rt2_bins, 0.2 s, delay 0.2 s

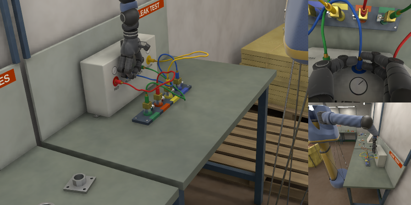R 801 -256 132, 6 -3 -100, 21 98 -1, 7, tips 0 -16 158, 15 11 160, -15 16 160. Base. Camera 142 1365 852, 30 -85 -44, -95 -30 -7

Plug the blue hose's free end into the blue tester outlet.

0 131 127 128 128 128 128 255 128 124 130 128 132 130 128 131 129 128 128 128
